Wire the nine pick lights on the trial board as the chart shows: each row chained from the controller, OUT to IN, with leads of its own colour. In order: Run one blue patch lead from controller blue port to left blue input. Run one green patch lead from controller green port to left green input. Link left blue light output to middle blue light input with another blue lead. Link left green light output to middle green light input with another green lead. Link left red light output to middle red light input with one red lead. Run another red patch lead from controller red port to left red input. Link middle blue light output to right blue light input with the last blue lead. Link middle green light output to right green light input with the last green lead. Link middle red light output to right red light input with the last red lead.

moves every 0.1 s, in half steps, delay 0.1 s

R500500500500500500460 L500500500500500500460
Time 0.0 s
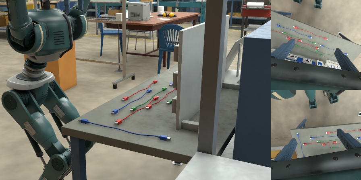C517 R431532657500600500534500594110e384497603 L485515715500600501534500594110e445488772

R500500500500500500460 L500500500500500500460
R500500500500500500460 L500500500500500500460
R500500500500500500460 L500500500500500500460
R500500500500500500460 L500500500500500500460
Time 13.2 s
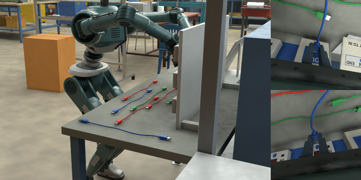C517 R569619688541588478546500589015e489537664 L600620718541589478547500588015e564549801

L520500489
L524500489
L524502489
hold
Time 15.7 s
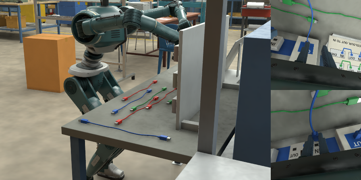C517 R581619692541588479546500589015e497542672 L590607731541588478547500589034e564539816

hold
R505498488498502500500
R511498478496502498500
R511500480
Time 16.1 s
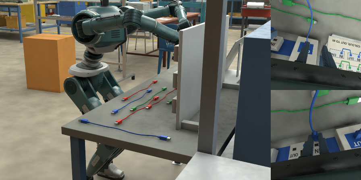C517 R582618691542588478546500589015e497542672 L590607731541589478546500589034e564539816

R512502489498500500500
R512500493
R510500496
R512500493
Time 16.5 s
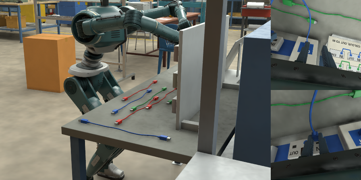C517 R585618688542588476546502589015e498543672 L590607731541589478546500589034e564539816

R516500491
R520500489
R522498489
R521498487
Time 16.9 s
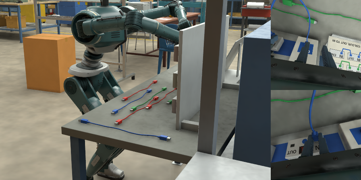C517 R587619687541588477546502589015e499545673 L590607731541589478546500589034e564539816

R523498485
hold
hold
R506498494
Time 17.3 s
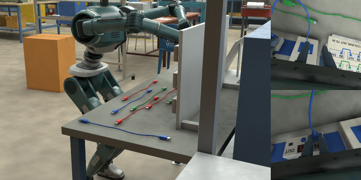C517 R589619686540589477546502589015e500546675 L590607731541588478546500589034e564539816

R498500498
R496498500
hold
R498498500
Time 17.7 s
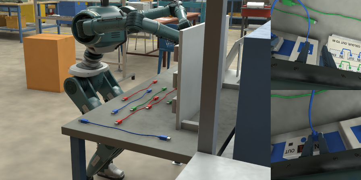C517 R589619686542588477546502589015e500545674 L591607731541589478546500589034e564539816

hold
R498498500500500500519
hold
hold
hold
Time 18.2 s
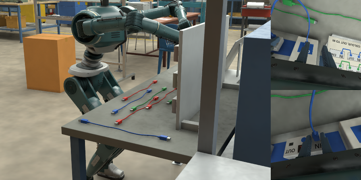C517 R588618686542588477546502589033e499545674 L590607731541589478546500589034e564539816

R498496500 L498502502500498500500
R486476505500504500500 L496504510500490500500
R474456509500508500500 L493508520500480500500
R470460501500520500500 L491510524500474500500
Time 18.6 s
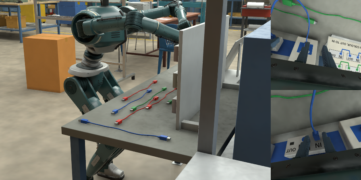C517 R587617687541588476547502588034e499544673 L590608732542589479544500590034e564539816

R470480489500530500500 L491512524500472500500
R471494483500536500500e498478506 L491512522500472500500
R473494483500538500500 L491512522500474500500
R471494485500538500500 L491510524500474500500
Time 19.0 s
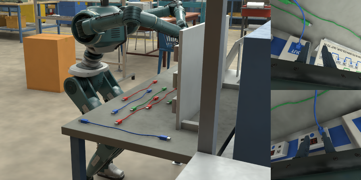C517 R580611685536588468566501575034e497536673 L588610737545588489523501597034e564539816

R473496483500536502500 L491512524502474500500
R473498483502536502500 L489510522502474500500
R473502485502538500500 L491510522500474500500
R473504487500538500500 L491510522500472500500
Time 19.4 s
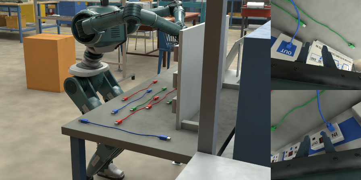C517 R575610682527588461581501558034e497535674 L586612742547588497507500600034e564539815

R476506489500536500500 L491512522500472500500
R477510487500536500500 L489512522500474500500
R475514487500538500500 L489510524500474500500
R476516489500538502500 L491510522500474500500
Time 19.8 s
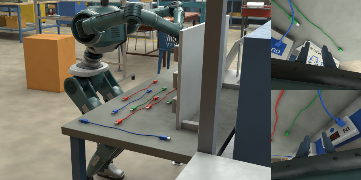C517 R569612678514588454595500531034e498536675 L584614747546588507484500599034e564540814

R478518489500536500500 L491510522500474500500
R480520491500536500500 L491510522500474502500
R480520493500536500500 L489510522500474502500
R480520493500536500500 L489510522500472500500
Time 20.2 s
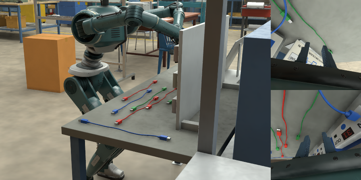C517 R565615676502588452600500504034e500539676 L582616752544589516466500594034e564542814

R480522491502538500500 L489512522502472500500
R480522491502538500500 L489512522500474500500e500500496
R480522491500536500500 L489510522500474500500
R480522493500536500500 L489508522500474500500
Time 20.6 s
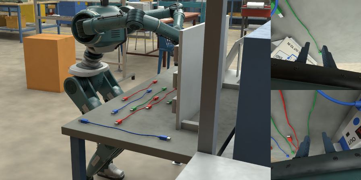C517 R560620675489588454597500477034e501543677 L579619757540588524448500585034e565542813

R480522493500538500500 L487512525500474500500
R480522493500538500500 L489512524500474500500
R480520495500534502500 L489510522500474500500
R488512497500520500500 L493506514
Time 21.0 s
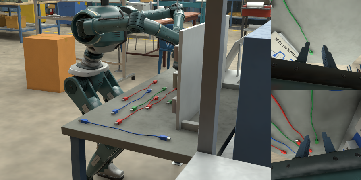C517 R556625673477588459587500451034e502548677 L577621762535588531433500574034e565544814

R496504498500508500500 L496502504500494500500
hold
hold
hold
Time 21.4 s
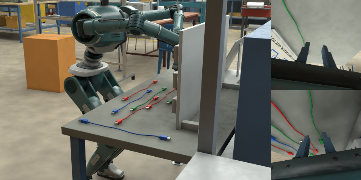C517 R555625673474588460584500446034e502548677 L576622763533588533429500570034e565544814

B500496500
B500489500
B500481501
B499475501
L500500500 B499470501
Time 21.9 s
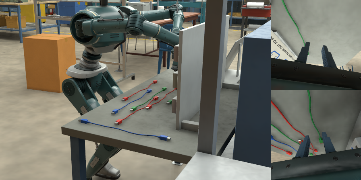C517 R553625669474588460584500446034e500548673 L574622759533588533429500570034e563544811

R500500500 B499467501
B500466502
B500467501
B499471501
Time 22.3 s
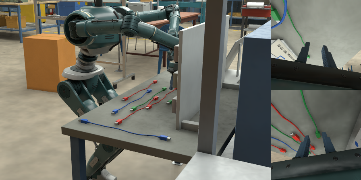C517 R547625658475588460584500446034e494548662 L568622748533588533429500570034e556544799

B499476501
B500481501
B500488500
hold
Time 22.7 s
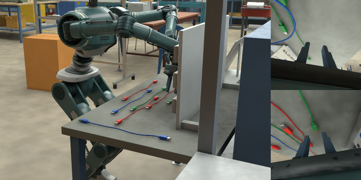C517 R542625648475588460584500446034e489548652 L562622738533588533428500570034e551544789

hold
hold
hold
hold
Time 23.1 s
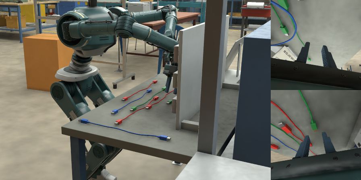C517 R542625648475588460584500446034e489548652 L562622738533588533428500570034e551544789

hold
R498524498
R496546498500498500500
R494552498
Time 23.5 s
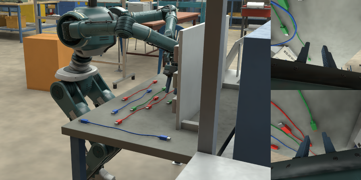C517 R541629647475588460584500446034e489551652 L562622738533588533428500570034e551544789

R498540500
R500528500
R500516500
R500508500
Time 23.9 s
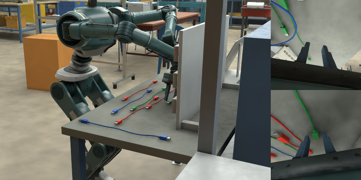C517 R541636647475588460585500447034e490555652 L562622738533588533428500570034e551544789

hold
hold
hold
R500500500500500500466
hold
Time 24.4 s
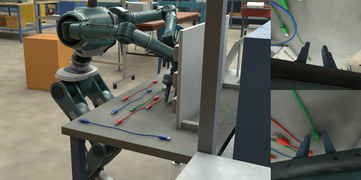C517 R541637647475588460585500447034e490555652 L562622738533588533428500570034e551544789

hold
hold
hold
hold
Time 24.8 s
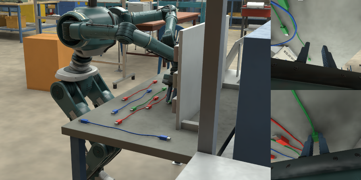C517 R541637647475588460585500447015e490555652 L562622738533588533428500570034e551544789

R492488494
R479466487500502500500
R459460476500504500500 L497502478
R438476465500504500500e453470438 L491504438
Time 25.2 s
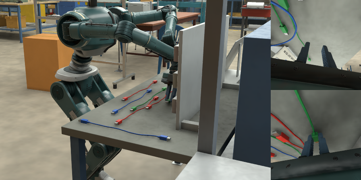C517 R539634646475588460585500447015e488552650 L562622738533588533428500570034e551544789

R424492453500504500500e443486428 L488508406
R422498451 L488510396
R422496453500504500500 L488510398
R422498453500504502500e431492443 L488508398
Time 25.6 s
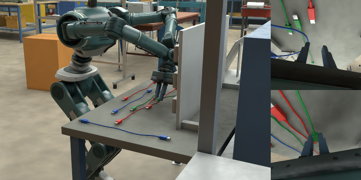C517 R524631637475588460583499445015e476547636 L560623721533588534428500570034e549547773

R420498453500504502500e425502443 L488508398
R420500453 L488510398
R422498453500504500500 L488508398
R422500453e416510458 L488508398
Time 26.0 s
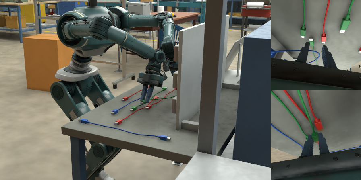C517 R508630628474588461582500443015e461546624 L558625700532588534428500570034e541552753

R438500463e431520467 L491508420
R467500481500502502500e467512485 L494504460
L502500490
hold
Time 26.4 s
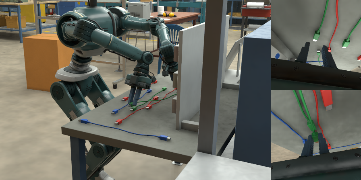C517 R495630620473588462581500441015e448548618 L556626684532588534428500570034e530558738

hold
hold
R500500500
L502512502500502500500
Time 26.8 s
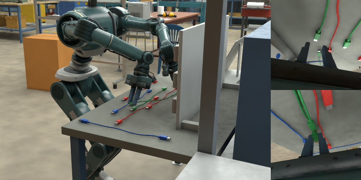C517 R496630620472588462581500441015e448548618 L556626684533588533428500570034e530558738

L502536502500508500500
L502550504500508500500
L502546502500506500500
L502534500
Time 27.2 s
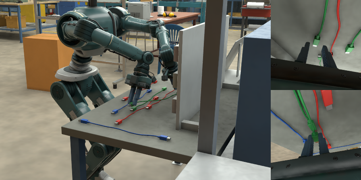C517 R496630620472588462581500441015e448548618 L556634685534588532431500573034e531561738

L500522498
L500512500
L500504500
hold
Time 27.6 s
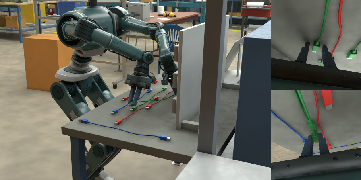C517 R496630620472588462581500441015e448548618 L556638685534588532432500573034e530564738

hold
L500500500500500500466
hold
hold
hold
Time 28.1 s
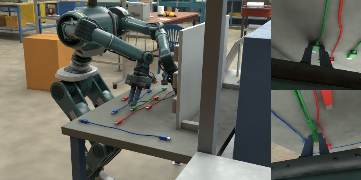C517 R496630620472588462581500441015e448548618 L556638685534588532432500573016e530564738

hold
hold
R502496502500498500500 L502482500500508500500
R508490508500492500500 L504454502500522500500
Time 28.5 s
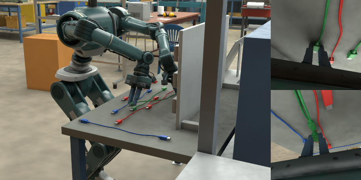C517 R496630620472588462581500442015e448548618 L556637685535588531434500575015e530563738

R519478519498482500500 L513436511500530500500
R533466533498472500500 L523442523500530500500
R544458542500464500500 L531452533500528500500
R548456546500462500500 L532456535500528500500
